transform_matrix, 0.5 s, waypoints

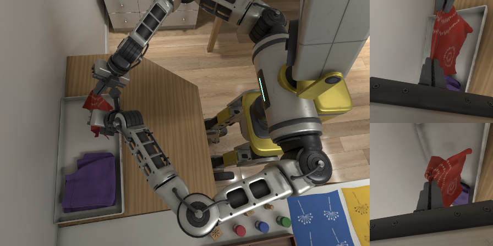R 626 -107 1023, 66 28 -69, -73 1 -69, 3. L 625 3 1023, 65 -30 -69, -73 1 -69, 3. Base. Camera 397 251 1688, -11 -31 -94, -99 8 8
right matrix: 0.189 -0.726 0.661 0.626 -0.959 0.008 0.284 -0.107 -0.211 -0.688 -0.695 1.023; gripper: 0.003
left matrix: -0.219 -0.725 0.653 0.625 -0.952 0.014 -0.304 0.003 0.212 -0.688 -0.694 1.023; gripper: 0.003
base: 0.000 0.000 0.000

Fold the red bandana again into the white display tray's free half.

right matrix: 0.280 -0.560 0.780 0.693 -0.946 -0.022 0.324 -0.110 -0.164 -0.828 -0.536 1.012
left matrix: -0.206 -0.555 0.806 0.687 -0.965 -0.020 -0.261 -0.001 0.161 -0.831 -0.532 1.013; gripper: 0.002
